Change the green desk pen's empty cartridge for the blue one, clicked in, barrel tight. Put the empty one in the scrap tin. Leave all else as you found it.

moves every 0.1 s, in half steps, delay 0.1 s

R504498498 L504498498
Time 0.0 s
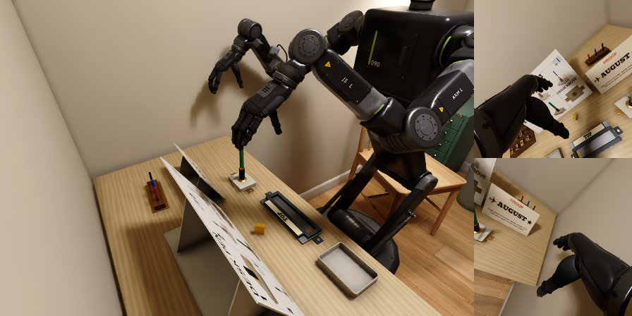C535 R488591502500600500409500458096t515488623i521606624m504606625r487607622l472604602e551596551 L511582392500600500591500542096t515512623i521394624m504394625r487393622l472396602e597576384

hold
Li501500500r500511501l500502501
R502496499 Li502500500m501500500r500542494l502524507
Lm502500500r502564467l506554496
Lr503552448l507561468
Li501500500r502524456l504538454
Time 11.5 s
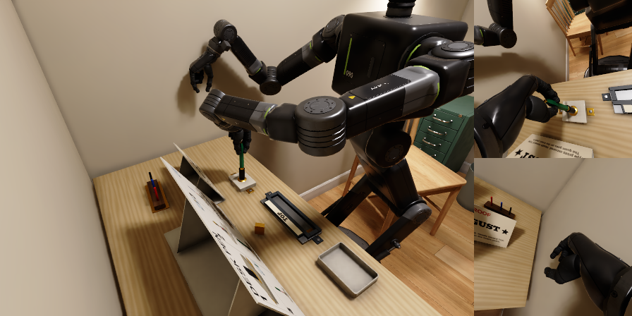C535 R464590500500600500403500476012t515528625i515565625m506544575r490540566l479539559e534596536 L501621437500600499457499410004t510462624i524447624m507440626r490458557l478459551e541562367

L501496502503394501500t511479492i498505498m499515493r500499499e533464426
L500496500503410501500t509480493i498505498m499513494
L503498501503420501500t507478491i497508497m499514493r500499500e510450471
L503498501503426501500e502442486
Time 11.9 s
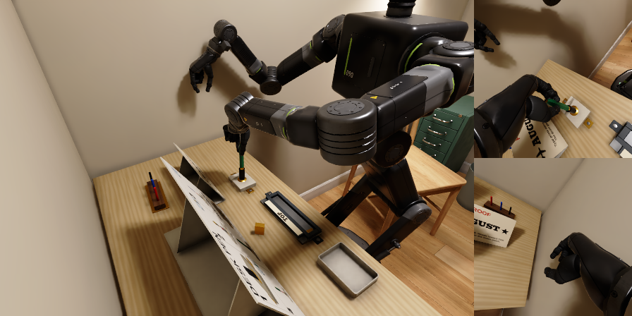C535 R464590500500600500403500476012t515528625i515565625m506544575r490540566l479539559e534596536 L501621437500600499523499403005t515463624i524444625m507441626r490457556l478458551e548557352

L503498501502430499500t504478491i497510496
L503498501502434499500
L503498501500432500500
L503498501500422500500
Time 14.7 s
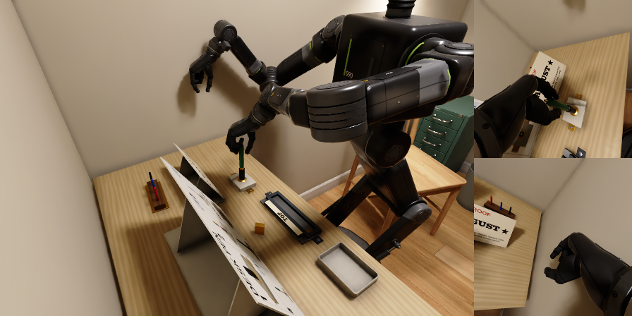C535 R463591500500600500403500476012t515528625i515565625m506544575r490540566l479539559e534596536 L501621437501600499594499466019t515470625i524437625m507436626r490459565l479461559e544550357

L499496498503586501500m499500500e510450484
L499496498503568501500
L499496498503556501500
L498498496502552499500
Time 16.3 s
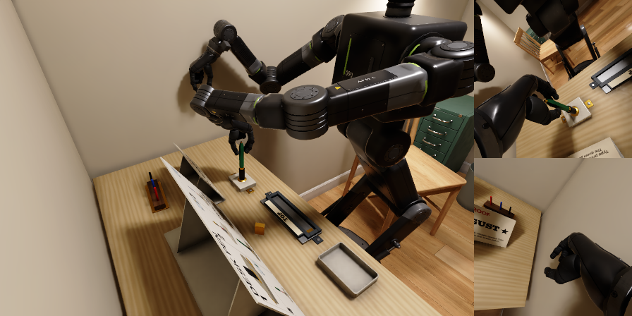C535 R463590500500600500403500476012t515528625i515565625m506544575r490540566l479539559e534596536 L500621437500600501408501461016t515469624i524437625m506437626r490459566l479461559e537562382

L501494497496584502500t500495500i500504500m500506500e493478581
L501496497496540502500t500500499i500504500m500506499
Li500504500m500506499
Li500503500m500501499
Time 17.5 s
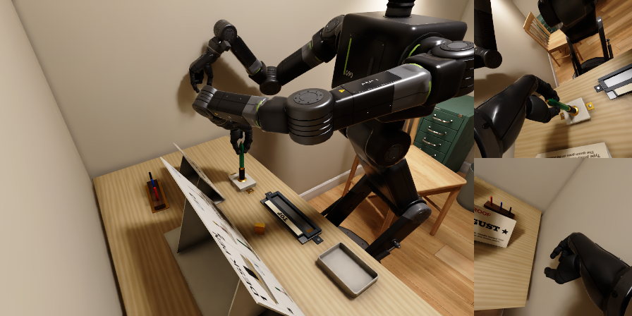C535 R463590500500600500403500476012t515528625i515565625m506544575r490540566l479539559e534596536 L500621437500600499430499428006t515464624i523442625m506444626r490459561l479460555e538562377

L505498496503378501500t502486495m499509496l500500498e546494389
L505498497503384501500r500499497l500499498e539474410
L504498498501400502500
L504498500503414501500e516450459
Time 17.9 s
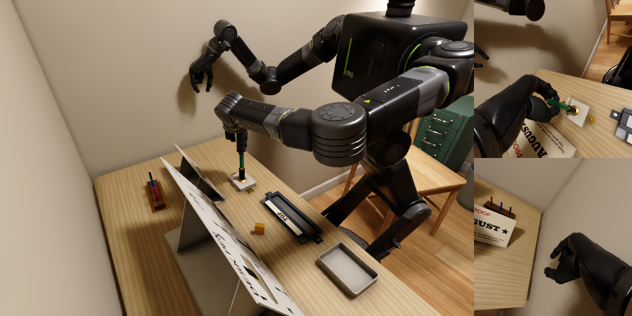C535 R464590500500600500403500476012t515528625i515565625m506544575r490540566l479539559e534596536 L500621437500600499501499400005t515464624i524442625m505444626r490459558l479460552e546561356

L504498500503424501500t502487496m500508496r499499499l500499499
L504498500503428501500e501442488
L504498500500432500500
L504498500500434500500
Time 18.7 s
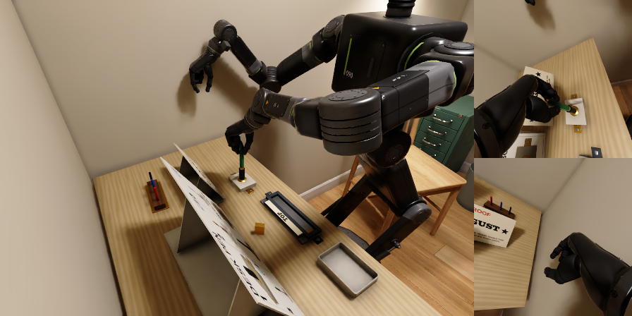C535 R463590500500600500403500476012t515528625i515565625m506544575r490540566l479539559e534596536 L501621437501600500586499448005t515464624i524442625m506445625r490458556l478459551e548552351

L502498504501382502500e467544574
L501498502500376500500
L501498502498376501500e464534604
L501498502497376499500
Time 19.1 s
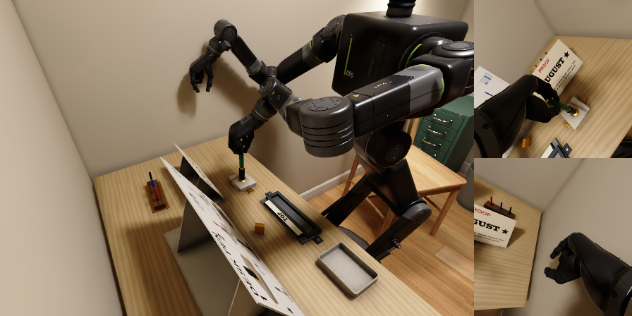C535 R464590500500600500403500476012t515528625i515565625m506544575r490540566l479539559e534596536 L501621437500600501597500523006t515464624i524443625m506445625r490458556l478459551e543560363

L501498502499374498500e472512611
L502498499499374498500e478502606
L502498499500378500500t502487496i499505498m500505497r500499499e482486595
L502498499499410498500t501495498i499502499m500502499e488484568
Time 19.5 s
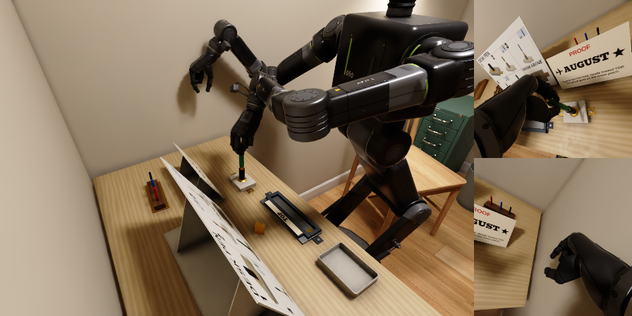C535 R464590500500600500403500476012t515528625i515565625m506544575r490540566l479539559e534596536 L501621437500600500549500587006t515465624i524443625m505445625r490458556l478459551e537564383

L502498499499454498500t500501500i500499500m500499500r500501500
Li500499500r500501500
L504498498500502500500t501502500i500498500m500499500
L502498499500538500500t501502500i500497500m500498500
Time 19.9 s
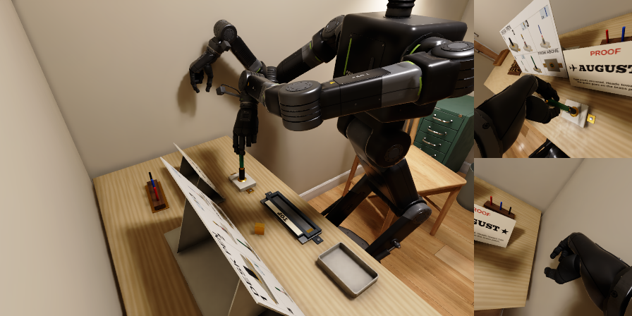C535 R463590500500600500403500476012t515528625i515565625m506544575r490540566l479539559e534596536 L500621437500600500521500598009t514466625i524442625m505443625r490458556l478459551e536562391

L502498499500582500500t501504500i500495500m500495500r500500501l500500501
L504498498499614498500m500493500r500501504l501502503
L505498497499622498500m501494500r500501503l501502505
L505498497500626500500i500499501m501498500r500501506l500501503
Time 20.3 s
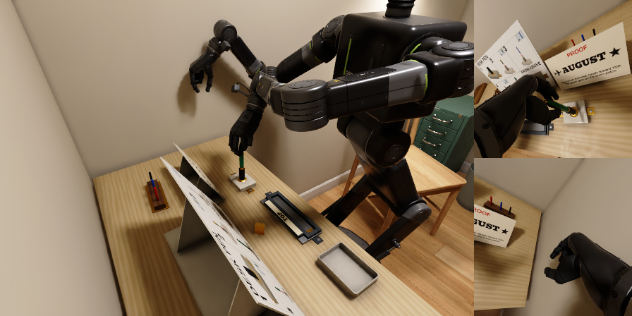C535 R463590500500600500403500476012t515528625i515565625m506544575r490540566l479539559e534596536 L500621438500600500569500572018t515470625i524437625m505437625r490459559l478460553e536558383

L505496497502624499500l500500502
L505498497502624499500r500500504l500500502
L504498498500624500500r500500502
L503498496501618502500r500500502l500500502e537466424
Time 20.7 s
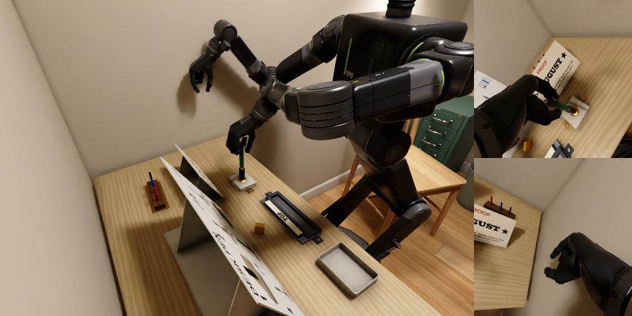C535 R463590500500600500403500476012t515528625i515565625m506544575r490540566l479539559e534596536 L501621437501600500600499498019t515471625i524436626m506436625r490460564l478461557e541552364

L503498496502612499500t500499500r500500502
L501496497502596499500l501500502
L499498498502576499500
L499496498502562499500
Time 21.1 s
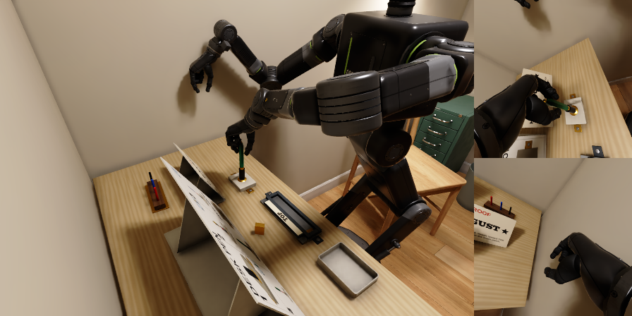C535 R464590500500600500403500476012t515528625i515565625m506544575r490540566l479539559e534596536 L501621437500600499574499433019t515470625i524436626m506436625r490460566l479461559e546545353

L498496496502556499500
L499496498503554501500
L499498498501558502500e506562488
L502500499500564500500e508600489
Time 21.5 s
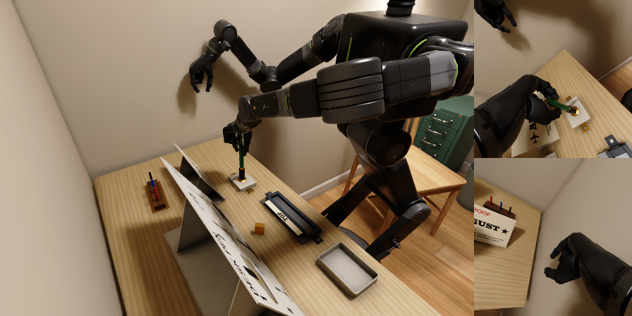C535 R463590500500600500403500476012t515528625i515565625m506544575r490540566l479539559e534596536 L501621437500600500544500410018t515470625i524436626m506436625r490460566l479461559e546540353

L503500496500568500500e505606502
L503496496502578499500e497592526
L501500497500598500500
L502498499500614500500
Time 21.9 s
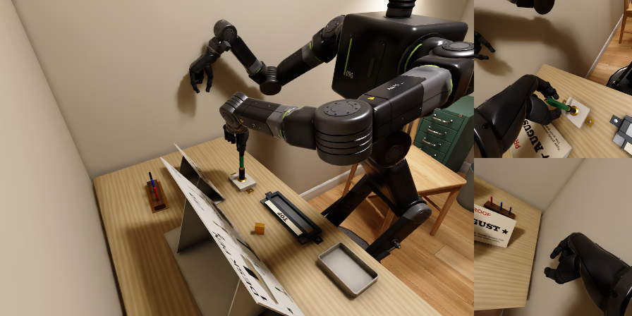C535 R463590500500600500403500476012t515528625i515565625m506544575r490540566l479539559e534596536 L501621437500600500498500400018t515470625i524436626m506436625r490460566l479461559e547558354

L501498502500624500500
L501498502500626500500
L501498502498626501500e460484637
L502498499498624501500t500495500i500505500m500505500
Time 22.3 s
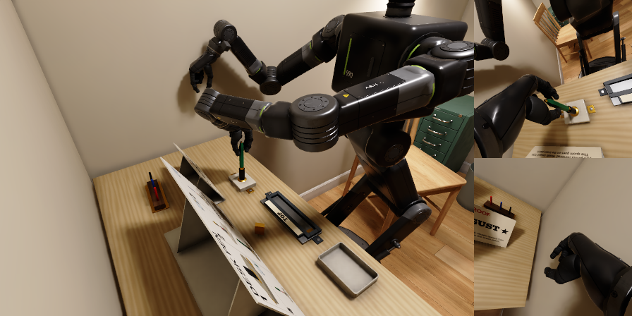C535 R463591500500600500403500477012t515528625i515565625m506544575r490540566l479539559e534596536 L500621437501600501426501433018t515470625i524436626m506436625r490460566l479461559e540563373

L501496497496626502500i500506500
L501496497496608502500t500495500i500506500m500505500
L501496497496564502500t500500499i500506500m500505500
L501498497496524502500i500507500m500505500
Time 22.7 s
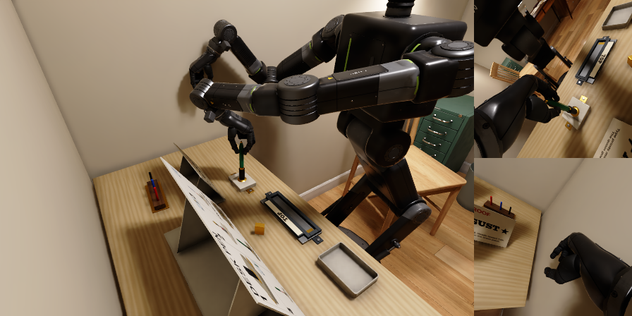C535 R463591500500600500403500476012t515528625i515565625m506544575r490540566l479539559e534596536 L500621437501600501400501503010t516466625i524442626m506441626r490460566l479461559e536560396

Lt499500499i500501499m500506499
Lt500493499i499503499m500502499
L501498497499498503500t501488497i498505497m500503497r500500498l500500498
L501498497499464503500t501483495i498508497m499506496r500500497e497498475
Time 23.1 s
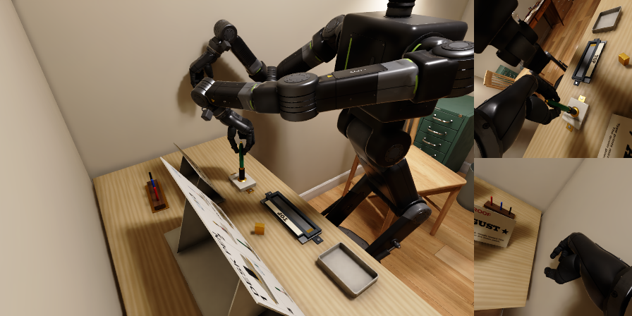C535 R464590500500600500403500476012t515528625i515565625m506544575r490540566l479539559e534596536 L501621437501600500400501507008t516467624i524444626m507444626r490460566l479461559e536560399

L503498496501418502500t501489497i498506498m499505498l501500497
L502498495500386500500m499505498r500500497e509512395
L502498495502376499500t501489497i498507498r500500497l501499498
L503498496500374500500t501488496i499508497m500507497l500500498
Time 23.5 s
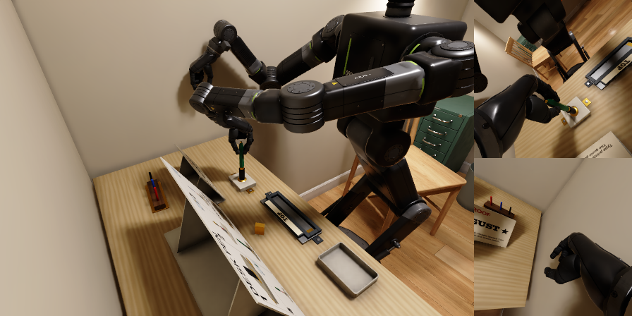C535 R463590500500600500403500476012t515528625i515565625m506544575r490540566l479539559e534596536 L500621437500600499410500456006t515465624i524444626m506443626r490460562l479461556e536561387

L504498498501372502500t501487496r500500497l500500498e542512366
L504498498501374502500m500508496l500500498
L504496498503376501500i498507497r500499497l500499498e544476394
L504496498503392501500l500499498e531448423
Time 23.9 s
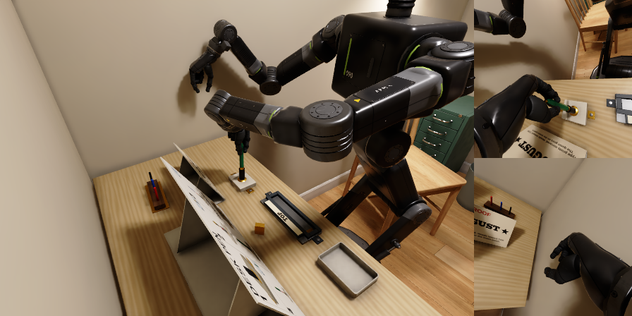C535 R464590500500600500403500476012t515528625i515565625m506544575r490540566l479539559e534596536 L501621437500600499473499404006t515465624i525445626m506443625r490460559l479460553e543563363

L504496498503412501500e513414454
L502498499501426502500t502487495r500499498l500499498e500406482
L504498498501432502500
L504496498501440502500e495416513
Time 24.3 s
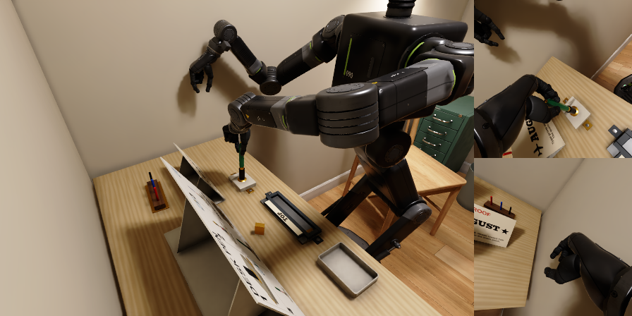C535 R463591500500600500403500476012t515528625i515565625m506544575r490540566l479539559e534596536 L501621437501600499532499405006t515465624i524445625m506443625r490459557l478459551e547549352

L504498498503446501500t502487496r499499499
L504498498502446499500
L504498500500446500500
L504498500500438500500
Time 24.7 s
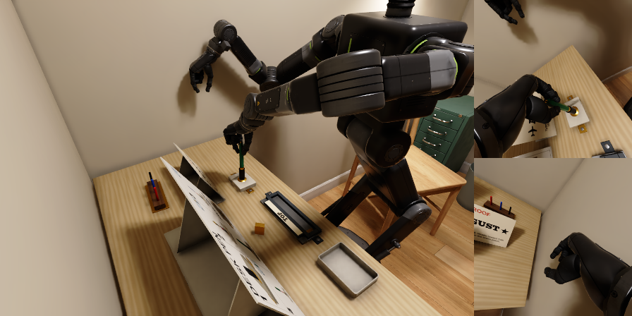C535 R463591500500600500403500476012t515528625i515565625m506544575r490540566l479539559e534596536 L501621437500600500564500423006t515465624i524445625m506443625r490458556l478458551e546538354

L504498498500420500500e492544511
L502498499500402500500
L503496501500388500500e472540552
L503496501500378500500
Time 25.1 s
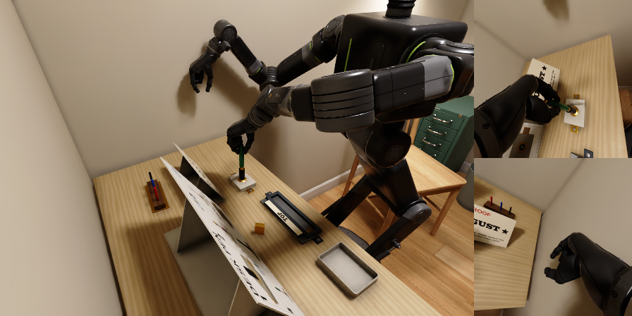C535 R464590500500600500403500476012t515528625i515565625m506544575r490540566l479539559e534596536 L501621437500600500595500467006t515465624i524445625m506443625r490458556l478458551e545544356

L502498499500374500500e462538596
L502498499498374501500
L502498499498374501500
L502498499497380499500t502489497i498505498m500506497r500499500e482542595
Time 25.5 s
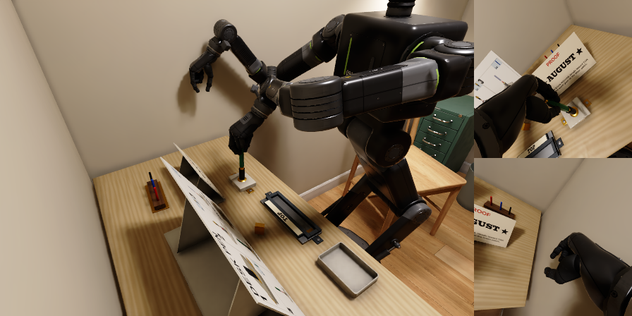C535 R463590500500600500403500477012t515528625i515565625m506544575r490540566l479539559e534596536 L501621437499600501588500547006t515465624i524445625m506444625r490458556l478458551e538552371

L504498498499418498500t501496499i500501499m500502499
L504498500499464498500t500501500i500499500m500499500r500501500
L504498498i500498500m500499500r500501500
L504498498499506498500t500502500i500498500m500498500
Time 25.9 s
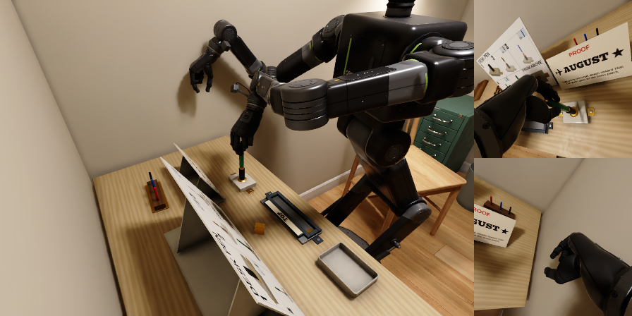C535 R463591500500600500403500476012t515528625i515565625m506544575r490540566l479539559e534596536 L500621437499600500558500582009t515467624i524444625m506442625r490458556l478458551e536558383

L504498498499546498500t500502500i500498500m500498500
L504498498500590500500t501504500i500494500m500495500r500500501l500501501e510466433
L505498497500618500500t500503500i500494500m500495500r500502503l501503503
L505498497500624500500t500501500r500501506l500501504e526458403
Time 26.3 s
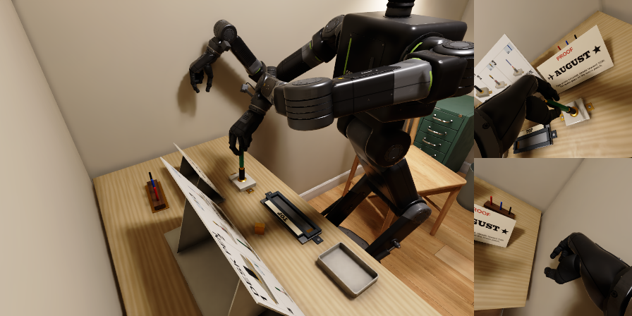C535 R463590500500600500403500476012t515528625i515565625m506544575r490540566l479539559e534596536 L500621437500600500584500554016t515470624i524439625m506438625r490458557l478459551e537555378

L505498497500624500500m500499500r500501504l500501503
L503496496500624500500l500500506e537460411
L503496496502618499500r500499504
L504498498502610499500l501500504e525452455
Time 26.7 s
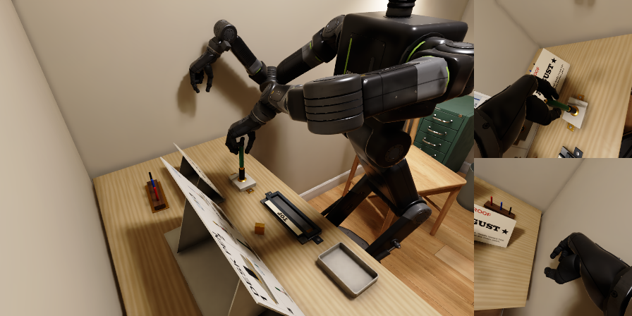C535 R464590500500600500403500476012t515528625i515565625m506544575r490540566l479539559e534596536 L501621437500600499597499475019t515470624i524436625m506436625r490460561l478461557e542548360

L504498498503592501500e514440482
L501496497503570501500r500500502
L501496497502554499500
L499496498502546499500r500501501
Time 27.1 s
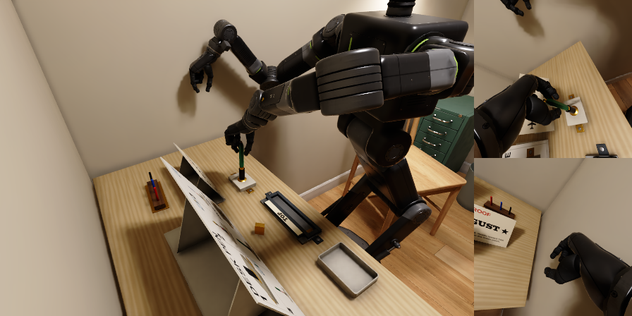C535 R463590500500600500403500476012t515528625i515565625m506544575r490540566l479539559e534596536 L501621437500600499567499426019t515470624i524436625m506436625r490459565l479461560e545537355

L499496498501544502500e500502500
L499498498501550502500e506554479
L501500497500558500500e508600471
L503498496502564499500e508612480
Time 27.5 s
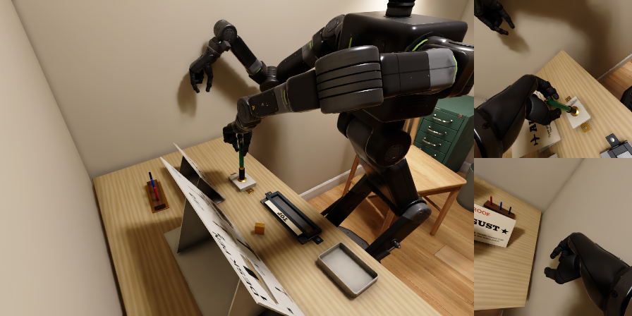C535 R463591500500600500403500477012t515528625i515565625m506544575r490540566l479539559e534596536 L501621437500600499541500409019t515470624i524436625m506436625r490460566l479461560e545537355

L504496498500568500500e504606500
L504500498500582500500e492596530
L502498499500602500500
L502500499500618500500
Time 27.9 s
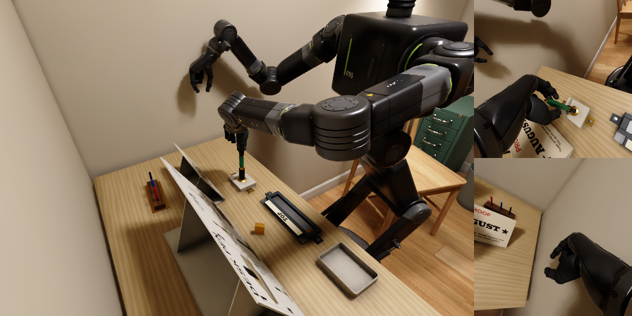C535 R464590500500600500403500476012t515528625i515565625m506544575r490540566l479539559e534596536 L501621437500600500492500400019t515470624i524436625m506436625r490460566l479461560e546557355

L500498500500624500500
L501498502500624500500e456494630
L500498500498626501500t500499500
L502496499496626502500t500495500i499505500m500505500
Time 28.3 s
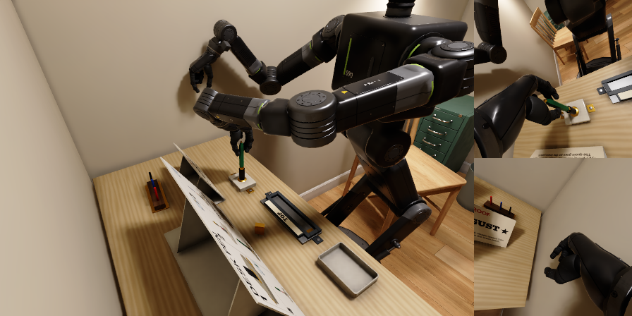C535 R463591500500600500403500476012t515528625i515565625m506544575r490540566l479539559e534596536 L500621437501600501422501438019t515470624i524436625m506436625r490460566l479461560e539562374

L502496499496626502500
L502496499498598501500t500495500i500505500m500505500e494482597
L501496497496550502500t500500499i500505500m500505500
L502496495496516502500i500505500m500505500
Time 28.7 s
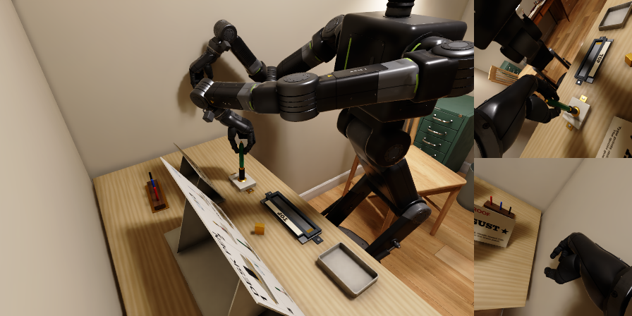C535 R463591500500600500403500476012t515528625i515565625m506544575r490540566l479539559e534596536 L500621437501600501400501505010t515466625i524441625m506442625r490460566l479461560e535559397

L502498495i500501500m500505500
Lt500493499i499502499m500501499
Lt501487497i499503498m500503497r500500497l500500498
L501498497499488503500t502483495i499506497m500506496
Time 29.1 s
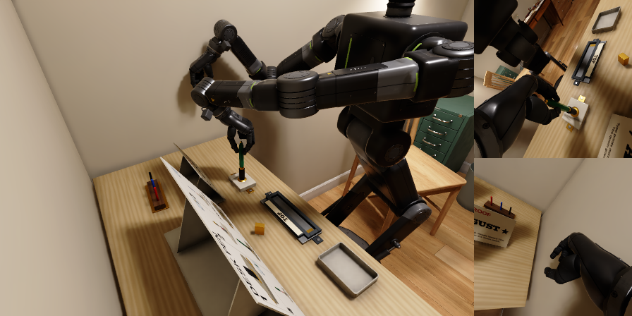C535 R464590500500600500403500476012t515528625i515565625m506544575r490540566l479539559e534596536 L501621437501600500400501508008t515466624i524443626m506443626r490460566l479461559e535558399

L501498497499448503500t501488496i499505498m500506497r500500497l501500497
L503498496501406502500i499506498r500500497e504510416
L505498496500382500500t501488496m499507496r500500497l501499498
L505498496502374499500t501487496i498507498m499508496r500500497l500500498
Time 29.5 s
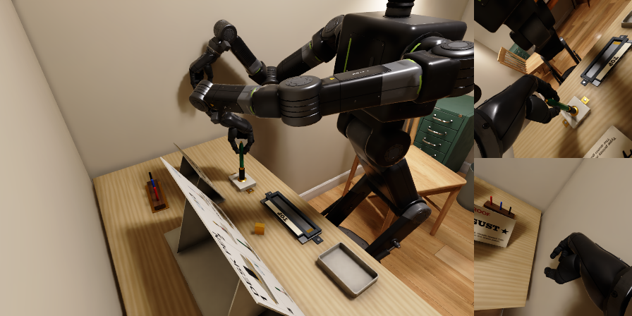C535 R463591500500600500403500476012t515528625i515565625m506544575r490540566l479539559e534596536 L500621437500600500405499469007t515464624i524443625m507443625r490460562l479461556e536559391

L503498496502374499500r500500497l500500498e536512367
L503498496503374501500l500500498
L504498498501374502500r500499497l500499498
L504498498501378502500e541470402
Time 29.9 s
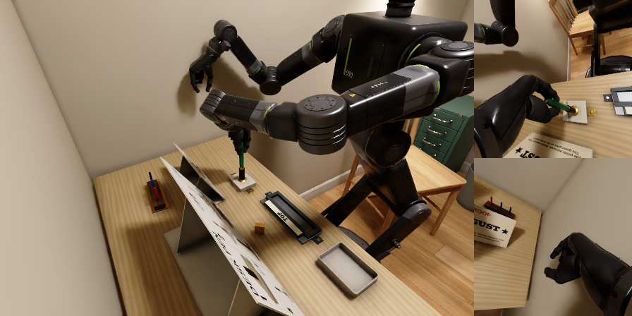C535 R464590500500600500403500476012t515528625i515565625m506544575r490540566l479539559e534596536 L500621437500600499460499408006t515464624i524443625m506443625r490460559l479460554e541561367

L504498498503398501500
L504498498503414501500r500499499l500499498e518446455
L504498498503426501500
L504498498501430502500e499432494
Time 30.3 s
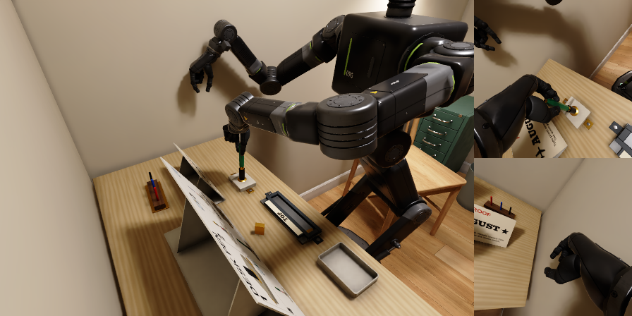C535 R464590500500600500403500476012t515528625i515565625m506544575r490540566l479539559e534596536 L501621437500600499525499403006t515464624i524443625m506443625r490459557l478459552e547555352

L504498498500434500500r499499499
L504498500502438499500
L504498500502438499500
L504500500500428500500
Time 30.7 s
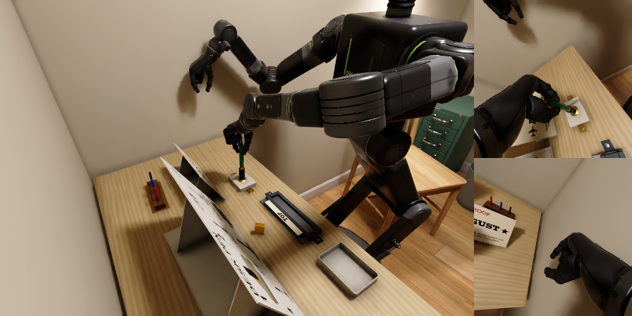C535 R463591500500600500403500476012t515528625i515565625m506544575r490540566l479539559e534596536 L501621437500600500563500423006t515464624i524443625m506443625r490458556l478459551e547545351

L503498501500412500500e489536519
L503498501501398502500
L503498501501386502500e470540561
L500498500500378500500
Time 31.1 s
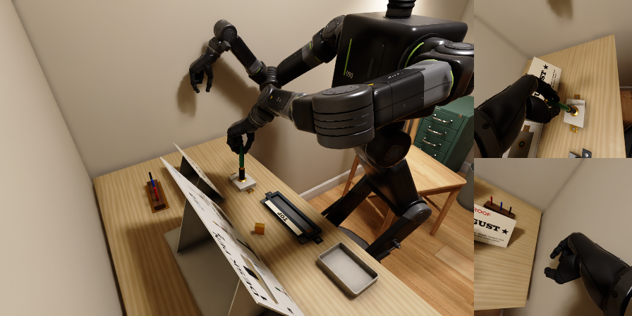C535 R464590500500600500403500476012t515528625i515565625m506544575r490540566l479539559e534596536 L501621437500600500596500472006t515464624i524443625m506443625r490458556l478459551e546551354

L500498500500376500500e462538601
L502498499497374499500
L502498499497372499500e474538611
L502498499499388498500t501491497i499504498m500505498r500499500e478514597
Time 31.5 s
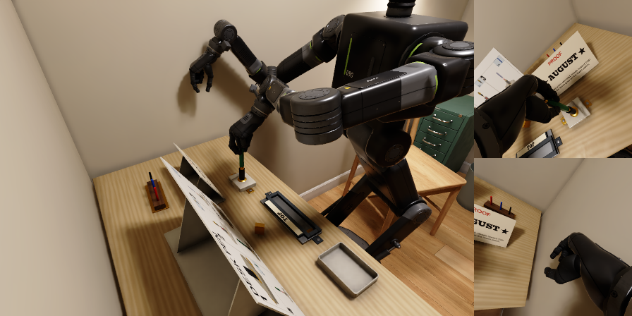C535 R464590500500600500403500477012t515528625i515565625m506544575r490540566l479539559e534596536 L501621437500600501586500551006t515465624i523443625m506443625r490458556l478459551e539559371

L504498498499428498500t500498500i500501500m500501500r500499500
L504498498497470499500t500501500i500499500m500499500r500501500
L504498498499494498500t500501500i500498500m500499500r500501500
L504500498500514500500t500501500i500498500m500498500
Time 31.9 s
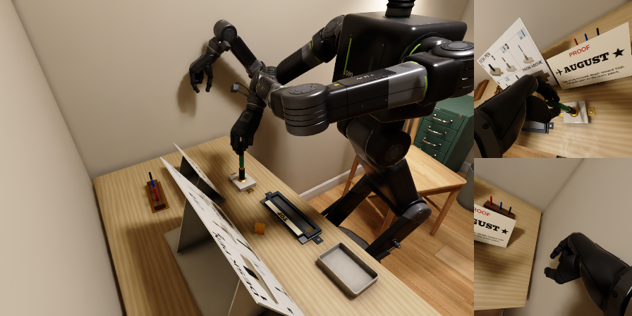C535 R463590500500600500403500476012t515528625i515565625m506544575r490540566l479539559e534596536 L500621437499600500557500582009t515467625i524442625m506442625r490458556l478459551e537561383

L504500498500556500500t501502500i500497500m500497500e503476461
L504498498500598500500t501504499i500496500m500496499
L504496498500620500500e519454406
L505496497500624500500t500501500i500497500m500498500r500501502l500501502
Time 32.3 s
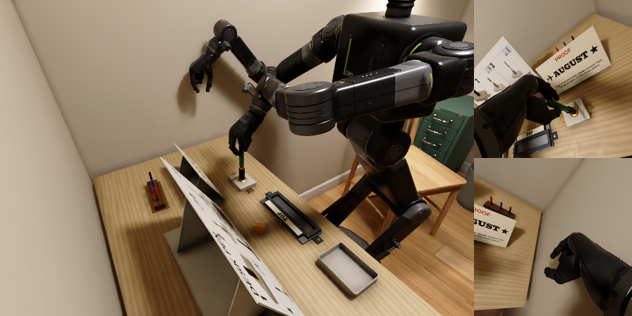C535 R463591500500600500403500476012t515528625i515565625m506544575r490540566l479539559e534596536 L500621437500600500586500551016t515469624i523439625m506439625r490458556l478459551e537557376

L505498497500626500500r500501506l501502505e534458406
L504498498500624500500m500499501l500501504
L503496496500616500500l501502503
L504498498502608499500r500500502l501501504e525454455
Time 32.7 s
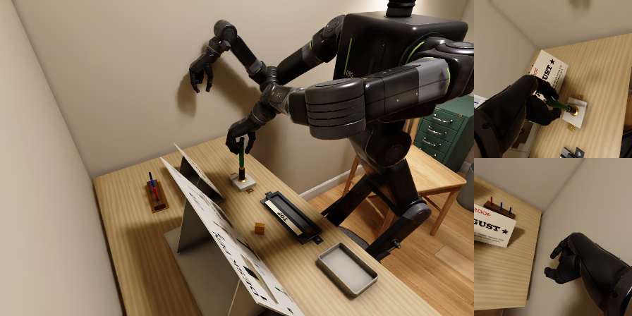C535 R464590500500600500403500476012t515528625i515565625m506544575r490540566l479539559e534596536 L501621437500600499596499471018t515470624i524437625m506437625r490459562l478460555e543549359

L502496499502590499500r500500502e508438485
L499496498503568501500r500500502
L499496498503554501500r500500502e497448512
L499496498503550501500r500500502l500500501
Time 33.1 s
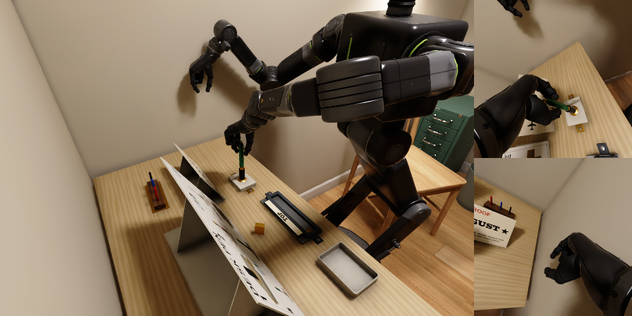C535 R463591500500600500403500477012t515528625i515565625m506544575r490540566l479539559e534596536 L501622437500600499566499424018t515470624i524437625m506437625r490459564l479461559e546539354

L499496498500550500500e501512497
L501498497500556500500e507570479
L504498498500564500500e509606478
L501496497502568499500e508608494
